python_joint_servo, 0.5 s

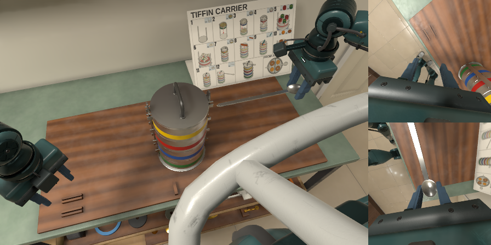R joints 112 64 -101 105 -78 96 -43, 430 -321 262, 0 0 -100, 99 -12 0, 33. L joints 113 69 -104 117 101 -93 -96, 389 308 238, 0 0 -100, 61 -79 0, 55. Torso joints 454. Base. Camera 129 99 748, 52 -18 -83, -35 -94 -2
right.servo_j([1.962, 1.123, -1.765, 1.840, -1.368, 1.683, -0.743])
right.gripper.move(0.033)
left.servo_j([1.976, 1.212, -1.814, 2.036, 1.759, -1.626, -1.670])
left.gripper.move(0.055)
torso.move(0.454)
base.move(0.000, 0.000, 0.000)

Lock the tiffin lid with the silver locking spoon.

right.servo_j([1.951, 1.056, -1.752, 1.720, -1.370, 1.694, -0.794])
right.gripper.move(0.000)
